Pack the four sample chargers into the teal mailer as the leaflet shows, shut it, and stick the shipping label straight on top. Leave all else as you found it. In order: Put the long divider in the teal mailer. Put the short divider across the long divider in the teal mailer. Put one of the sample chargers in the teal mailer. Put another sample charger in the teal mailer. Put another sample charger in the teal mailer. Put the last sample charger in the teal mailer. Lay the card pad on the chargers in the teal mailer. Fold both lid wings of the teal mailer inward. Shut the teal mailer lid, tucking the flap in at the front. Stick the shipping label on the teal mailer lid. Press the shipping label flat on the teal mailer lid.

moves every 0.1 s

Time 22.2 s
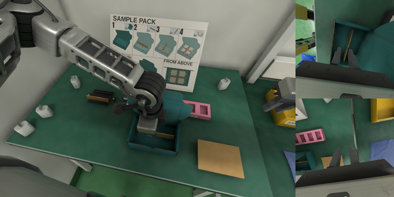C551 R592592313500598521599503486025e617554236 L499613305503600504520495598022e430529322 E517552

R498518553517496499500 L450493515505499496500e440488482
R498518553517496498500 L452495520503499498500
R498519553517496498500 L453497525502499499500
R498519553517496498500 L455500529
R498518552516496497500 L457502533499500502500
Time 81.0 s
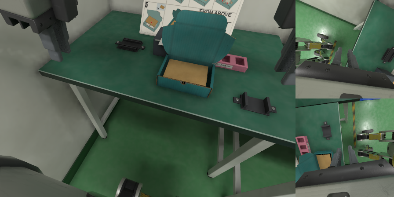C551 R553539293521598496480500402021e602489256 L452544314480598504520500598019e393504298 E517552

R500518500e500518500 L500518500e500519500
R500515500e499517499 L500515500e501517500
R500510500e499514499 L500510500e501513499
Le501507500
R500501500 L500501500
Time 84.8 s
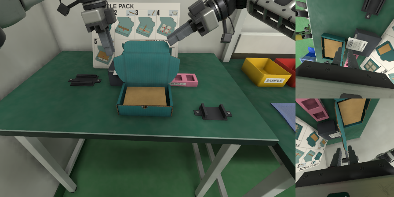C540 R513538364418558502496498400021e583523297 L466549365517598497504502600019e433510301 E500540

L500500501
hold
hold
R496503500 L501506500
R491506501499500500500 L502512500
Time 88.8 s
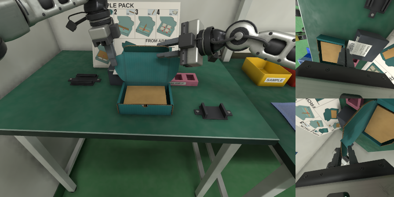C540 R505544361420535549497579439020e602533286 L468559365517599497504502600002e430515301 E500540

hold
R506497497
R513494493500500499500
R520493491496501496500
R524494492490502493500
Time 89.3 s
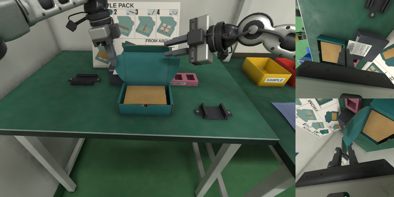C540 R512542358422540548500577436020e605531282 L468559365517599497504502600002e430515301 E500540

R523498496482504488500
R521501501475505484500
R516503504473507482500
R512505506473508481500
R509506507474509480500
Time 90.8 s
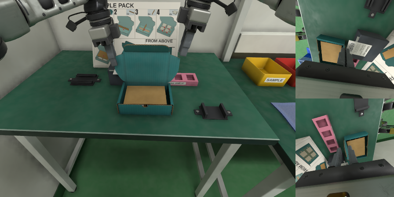C540 R525548363483598498496498400020e564509300 L468559365517599497504502600002e430515301 E500540

R499506500 L500500500500500500506
R498513500
R497518501501500500500
R497520501
R498518500
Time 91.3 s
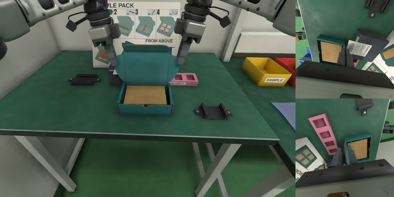C540 R523556363483598499496499400020e566513301 L468559365517599497504502600002e430515301 E500540

R498513500500499500496
R499507500
R499503500500500500496
hold
R500500500500500500497
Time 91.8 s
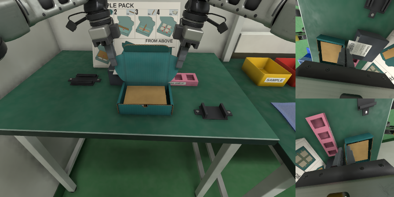C540 R523559363483598499497499400012e567514301 L468559365517599497504502600002e430515301 E500540

R500499500
R500499500500500500497
hold
R500500500500501500497 L500500500500499500500
R499500498500507500500 L500500498500493500500
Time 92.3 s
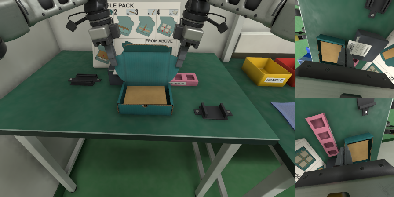C540 R523559363483599499494498400002e567514301 L468559365517599498502502600002e430515301 E500540

R499500496500514500500 L501500496500486500500
R498500494501521500506e515492495 L501500494501480500500
R498500493501525500500 L502500493501475500500
R497500493500527500500 L503500493501473500500
R496500493500527500500 L504500493501473500500e488490493
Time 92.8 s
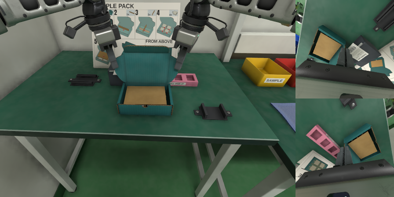C540 R522559360485599508453500412002e574512299 L469559362516599507460500592002e421512299 E500540

R495500492501527500500 L505500492501473500500
R494500492502527500500 L505500492502472499500
R493500493503527501500 L506501492503472499500
R493501493503527501500 L506501493503473499500
R493501493504527501500 L507501493504474498500
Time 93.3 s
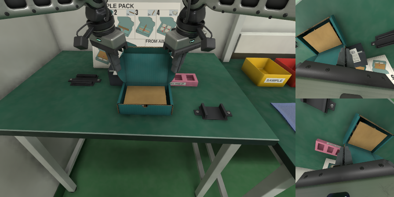C540 R519560356491598520415503447002e577507296 L472559358510598519419497559002e416507295 E500540

R493502493505527502500 L507502493505474498500
R492502493507526503500 L507502493507474497500
R492503493508525503500e497487496 L507503493508474496500
R492503493509525504500 L507504493508474495500
R492504493511524504500 L507504493510476495500
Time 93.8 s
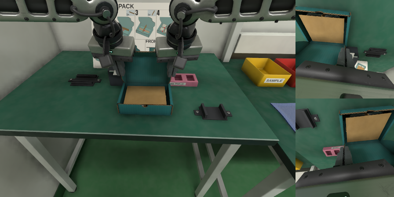C540 R516561352498594535401502489002e577501294 L475561354504594535402498518002e414502293 E500540

R494507492516519504500 L505507491515481495500
R496510491520513503500 L503510490520487496500e496489492
R498513490524506501500 L501513489524493497500
R500515490526502500500 L500515489525497498500
R500516490526501499500 L499517490526499499500
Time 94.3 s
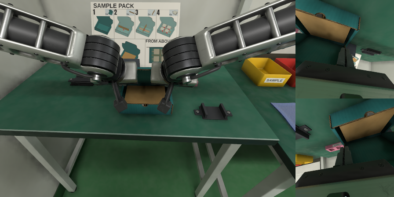C540 R514567347504568573400496509002e576498292 L476567348501568573400504498002e413499290 E500540

R500517492525501499500 L499517492526500499500
R499514495522501500500e481515513 L500515495522500499500
R500511497517500500500e482514511 L500511497517499499500
R499505498509500500500 L500505498509499499500
hold
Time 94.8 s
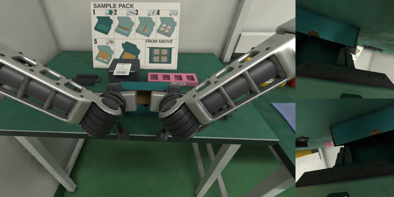C540 R514573344504543590400494507002e568505298 L476573345502542591400506499002e416509296 E500540

L501500500500500500500
R500500500
L500500500500500500511
hold
L500499499
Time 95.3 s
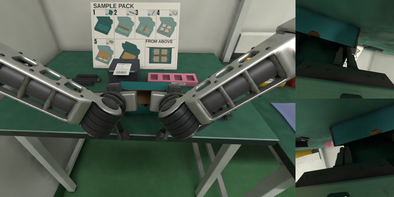C540 R514573344504543590400494507002e568505298 L476573345502542591400506499013e416509296 E500540

L500497493
L499493487e500493497
L496491482e498490495
L493490480500500502500
L488493482497500506500
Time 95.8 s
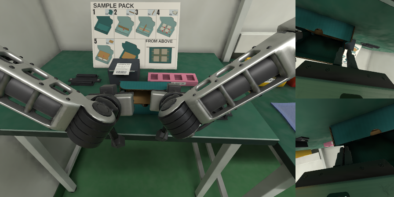C540 R514573344504543590400494507002e568505298 L474569337501543590400504499013e415505294 E500540

L487496485494501512518
L495500486491503520500
L505501486489506527500e530476499
L507499488489509530500
L504496491489511530500
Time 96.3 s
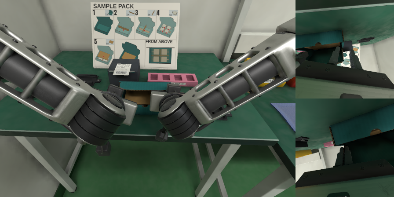C540 R514573344504543590400494507002e568505298 L473569330488556582409461513031e423494292 E500540

L500493493490514529500
L500489494491517527500e508477485
L501486495490519526500e503476482
L504482496489521525500e498478481
L510479498488523522500e494481481
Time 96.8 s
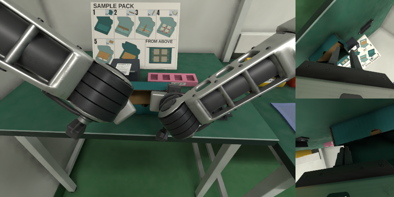C540 R514573344504543590400494507002e568505298 L475561327485564575449430550031e427482283 E500540

L515478501487524519500e492485483
L520479508486526516500
L522483516485526513500
L518492522486523509500
L512501524489519506500
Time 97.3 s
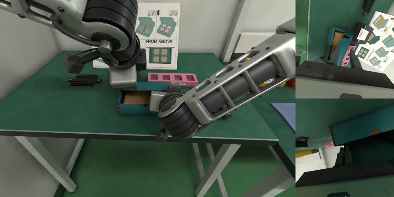C540 R514573344504543590400494507002e568505298 L485553334499580560496440580031e422480280 E500540

L505510515494512503500
L502514504
L500509499
L500503499
hold
hold
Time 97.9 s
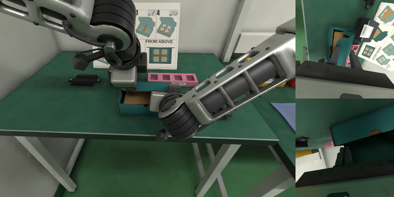C540 R514573344504543590400494507002e568505298 L486557337502582557502443582031e422484283 E500540

R500500500500500500511
hold
hold
hold
R500498496
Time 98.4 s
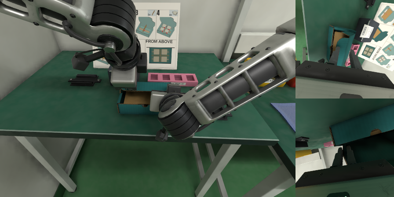C540 R514573344504543590400494507013e568505298 L486557336502582557502443582031e422484283 E500540

R499495489
R500492483
R504490480
R513490484498500500496
R525493491493501500500e530487485
